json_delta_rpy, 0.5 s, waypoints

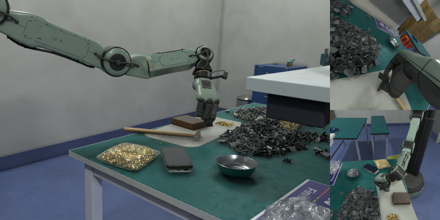R 768 116 52, -9 -1 -100, 8 -100 0, 0, tips 22 47 128, 25 66 131, 8 53 78, -14 51 69. Camera 554 -1070 370, 5 97 -22, 100 -4 4

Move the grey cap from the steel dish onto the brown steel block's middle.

{"arm": {"position": {"x": -10.6, "y": 37.4, "z": 8.4}, "rotation": {"roll": -0.3, "pitch": 0.3, "yaw": 2.6}, "thumb": {"thumb_x": 0.9, "thumb_y": 3.1, "thumb_z": -1.4}, "index": {"index_x": 0.9, "index_y": -2.8, "index_z": -1.5}, "middle": {"middle_x": 0.0, "middle_y": 0.0, "middle_z": -0.1}, "ring": {"ring_x": 0.0, "ring_y": 0.1, "ring_z": -0.3}}}
